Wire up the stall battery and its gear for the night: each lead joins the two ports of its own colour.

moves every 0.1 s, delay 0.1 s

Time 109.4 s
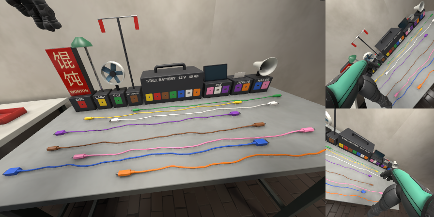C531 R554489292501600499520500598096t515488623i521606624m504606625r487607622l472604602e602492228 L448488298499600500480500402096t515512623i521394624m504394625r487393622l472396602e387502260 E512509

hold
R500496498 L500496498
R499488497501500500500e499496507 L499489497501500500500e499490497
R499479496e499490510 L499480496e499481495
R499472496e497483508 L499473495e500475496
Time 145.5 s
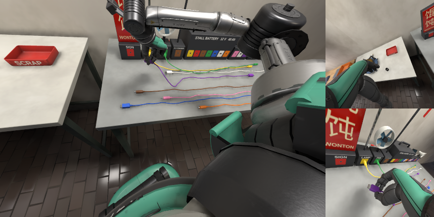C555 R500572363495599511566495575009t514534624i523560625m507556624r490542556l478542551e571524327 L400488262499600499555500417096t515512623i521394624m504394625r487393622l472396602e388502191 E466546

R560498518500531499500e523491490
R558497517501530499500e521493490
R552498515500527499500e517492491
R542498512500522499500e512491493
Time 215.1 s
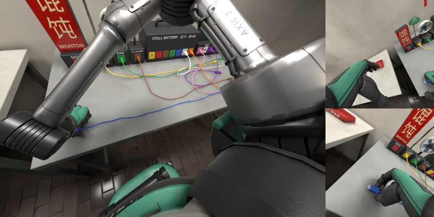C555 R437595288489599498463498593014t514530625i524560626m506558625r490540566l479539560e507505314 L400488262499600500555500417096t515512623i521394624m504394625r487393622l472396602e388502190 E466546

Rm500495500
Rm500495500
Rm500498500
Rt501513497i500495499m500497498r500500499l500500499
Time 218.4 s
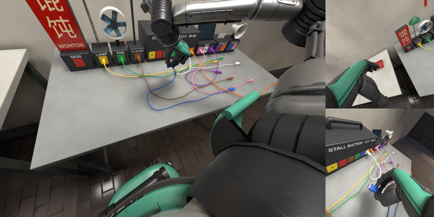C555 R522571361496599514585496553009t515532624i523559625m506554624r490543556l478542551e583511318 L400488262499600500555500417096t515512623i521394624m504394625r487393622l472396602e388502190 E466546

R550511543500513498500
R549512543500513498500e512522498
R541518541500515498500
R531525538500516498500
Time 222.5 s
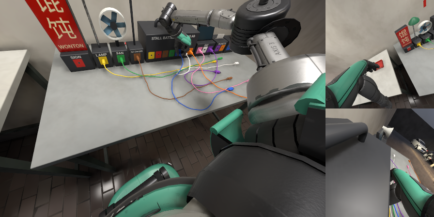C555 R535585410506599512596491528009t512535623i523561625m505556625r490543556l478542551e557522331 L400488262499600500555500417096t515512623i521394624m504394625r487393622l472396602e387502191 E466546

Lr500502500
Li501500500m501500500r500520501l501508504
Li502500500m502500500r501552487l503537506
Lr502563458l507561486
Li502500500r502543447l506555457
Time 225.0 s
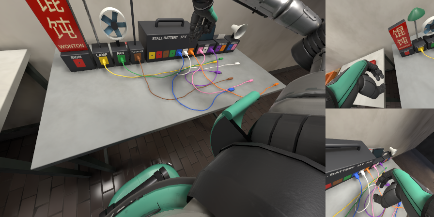C555 R538547377500600509559492581024t515527624i524566625m506566625r490540566l479539559e596520311 L418524296500600503571502430015t516469624i523439625m506438625r490460566l479461559e388504210 E466546

R498457468497469499500 L523545544503493499500t499501501i500498501m500499501r500500501l500501500e511504542
R497457468497470499500 L523545544503492500500t499508503i501495502m500496502r500500501e514507545
R497458468497470498500 L522546545502492500500l500500502e517511547
R497457469497470498500 L522545545502492499500e521510545
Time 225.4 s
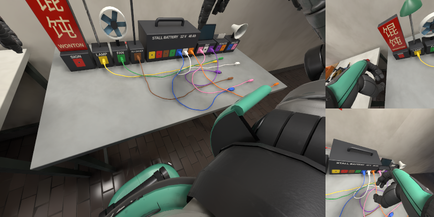C555 R537529364499600505519495598024t515527624i524566625m506566625r490540566l479539559e602523306 L427543315500600506578504438015t515468624i524438626m506437625r490460566l479461559e394506229 E466546

R497458469497470499500 L521544543503492499500i500499500
R497458469497471499500e500494501 L520542541503493500500
R498463472498475499500e497495504 L518538537502494500500
R498472479498480499500 L515532532502494500500
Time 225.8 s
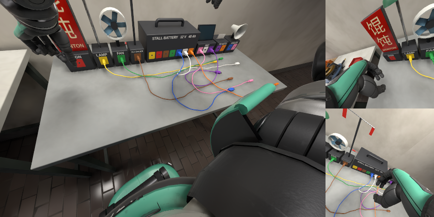C555 R536513352500600502479498598024t515527624i524566625m506566625r490540566l479539559e602521305 L436561332500600508584504446018t515470625i524437626m506437625r490460566l479461560e404512246 E466546

R498483488498488500500 L509518520
R499493495 L503506507
hold
L499499499
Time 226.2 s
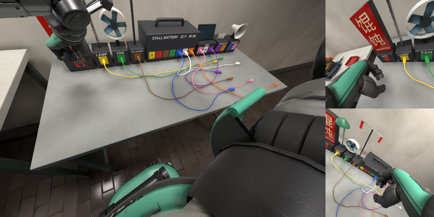C555 R536509348500600500469500595024t515527624i524566625m506566625r490540566l479539559e601520306 L438566337500600510586505449018t515470625i524437626m506437625r490460566l479461560e408515250 E466546

hold
R500501501500500500500
hold
L500499500
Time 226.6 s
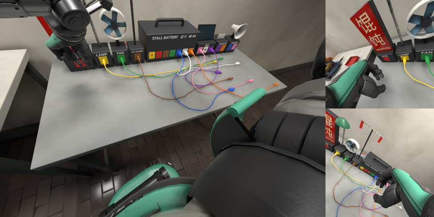C555 R536509349500600500469500595024t515527624i524566625m506566625r490540566l479539559e601520306 L438566337500599510586505449018t515470625i524437626m506437625r490460566l479461560e408515250 E466546

R500499499
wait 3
B500498500
B500495499
B500491497
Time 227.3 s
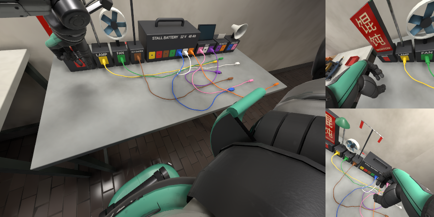C555 R536509348500600500469500595024t515527624i524566625m506566625r490540566l479539559e602520306 L438566337500599510586505449018t515470625i524437626m506437625r490460566l479461560e409515251 E466546

B500487495
B500481494
B500476493
B500472491
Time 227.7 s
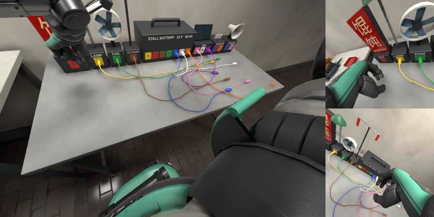C555 R536509348500600500469500595024t515527624i524566625m506566625r490540566l479539559e603520306 L438566337500599510586505449018t515470625i524437626m506437625r490460566l479461560e410515252 E466546

B500468490
B500464488
B500460487
B500456486
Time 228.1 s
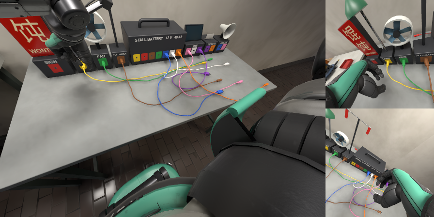C555 R536509348500600500469500595024t515527624i524566625m506566625r490540566l479539559e604520307 L438566337500599510586505449018t515470625i524437626m506437625r490460566l479461560e410515252 E466546

B500452485
B500449484
B499446483
B499443482
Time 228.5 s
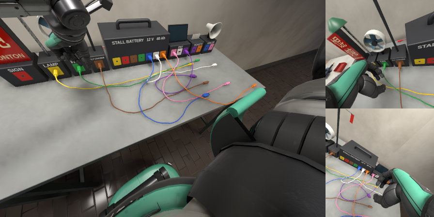C555 R536509348500600500469500595024t515527624i524566625m506566625r490540566l479539559e604520307 L438566337500599510586505449018t515470625i524437626m506437625r490460566l479461560e411515253 E466546

B499441482
B500440481
B500438480
B500436480
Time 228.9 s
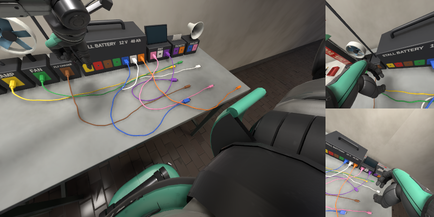C555 R536509348500600500469500595024t515527624i524566625m506566625r490540566l479539559e605520307 L438566337500599510586505449018t515470625i524437626m506437625r490460566l479461560e411515253 E466546

B499435480
B499435479
B499435479
B500435480
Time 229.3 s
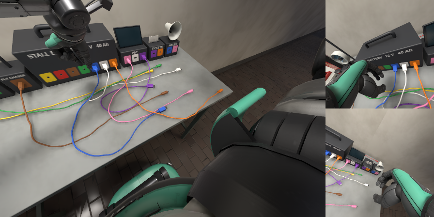C555 R536509348500600500469500595024t515527624i524566625m506566625r490540566l479539559e604520307 L438566337500600510586505449018t515470625i524437626m506437625r490460566l479461560e411515253 E466546

B499436480
B499437480
B499438480
B500439481
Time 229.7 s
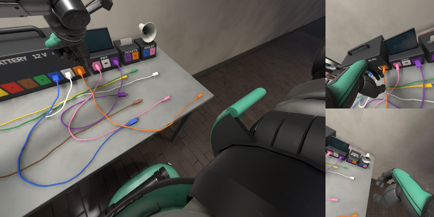C555 R536509348500600500469500595024t515527624i524566625m506566625r490540566l479539559e604520307 L438566337500600510586505449018t515470625i524437626m506437625r490460566l479461560e411515253 E466546

B500441481
B500444482
B500447483
B500450484
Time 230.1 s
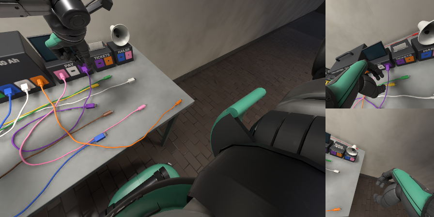C555 R536509348500600500469500595024t515527624i524566625m506566625r490540566l479539559e604520306 L438566337500600510586505449018t515470625i524437626m506437625r490460566l479461560e410515252 E466546

B500453485
B499456486
B499459488
B500464489
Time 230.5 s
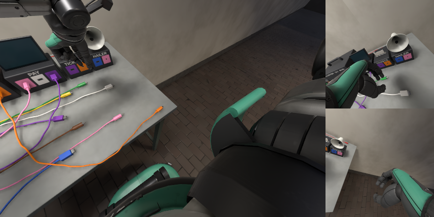C555 R536509348500600500469500595024t515527624i524566625m506566625r490540566l479539559e603520306 L438566337500600510586505449018t515470625i524437626m506437625r490460566l479461560e410515252 E466546

B501468490
B500473491
B500477493
B500482494
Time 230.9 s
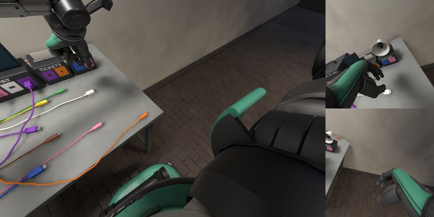C555 R536509348500600500469500595024t515527624i524566625m506566625r490540566l479539559e602520306 L438566337500600510586505449018t515470625i524437626m506437625r490460566l479461560e409515251 E466546

B500486495
B500491497
hold
hold
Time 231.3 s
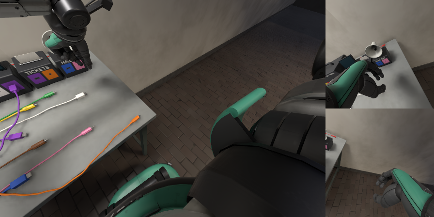C555 R536509348500600500469500595024t515527624i524566625m506566625r490540566l479539559e601520305 L438566337500600510586505449018t515470625i524437626m506437625r490460566l479461560e408515250 E466546

hold
hold
hold
hold
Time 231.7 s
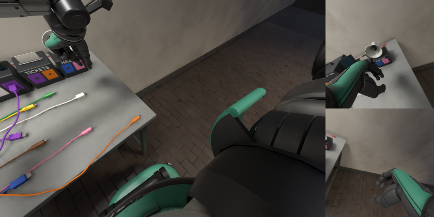C555 R536509348500600500469500595024t515527624i524566625m506566625r490540566l479539559e601520306 L438566337500599510586505449018t515470625i524437626m506437625r490460566l479461560e408515250 E466546

E506500
E527500
E558500
E593500
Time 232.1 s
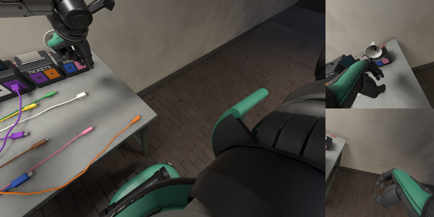C556 R542509346500600500474500596024t515527624i524566625m506566625r490540566l479539559e605520300 L444566340501599510583505445018t515470625i524437626m506437625r490460566l479461560e409515255 E469546

E621500
E638500
E639500
E626500
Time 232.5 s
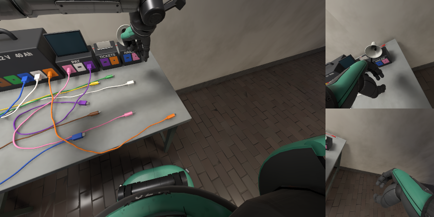C558 R590508313500600500521500598024t515527624i524566625m506566625r490540566l479539559e625519243 L501565353505599509548505412018t515470625i524437626m506437625r490460566l479461560e431514293 E497546

E599500
E563500
hold
hold
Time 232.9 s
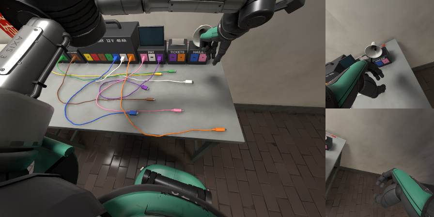C557 R615508271500600500557500582024t515527624i524566625m506566625r490540566l479539559e620519193 L548565342508599506510505401018t515470625i524437626m506437625r490460566l479461560e460514315 E520546

hold
hold
hold
hold
L492502505500501500500
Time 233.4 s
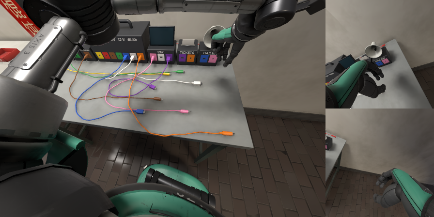C557 R616508268500600500559500581024t515527624i524566625m506566625r490540566l479539559e619519190 L551565341508599506508505400018t515470625i524437626m506437625r490460566l479461560e462514316 E521546

L482504511500503500500
L471507517500504500500
L463509522500505500500
L456512527500506500500e450504503
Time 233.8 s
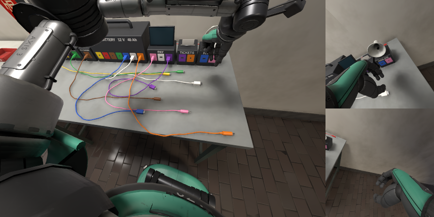C557 R616508268500600500559500581024t515527624i524566625m506566625r490540566l479539559e619519190 L540568348508600505503505400018t515470625i524437626m506437625r490460566l479461560e450516318 E521546

L451514530500508500500
L450515531500508500500
L450518530500508500500
L456522527500508500500e458513492
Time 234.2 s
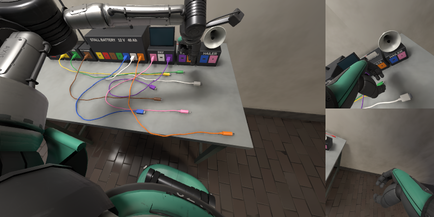C557 R616508268500600500559500581024t515527624i524566625m506566625r490540566l479539559e619519190 L520575360509600504491505401018t515470625i524437626m506437625r490460566l479461560e429521317 E521546

L464526523500508500500e468511492
L475526517500507500500e479510494
L485521511501505500500
L493512505
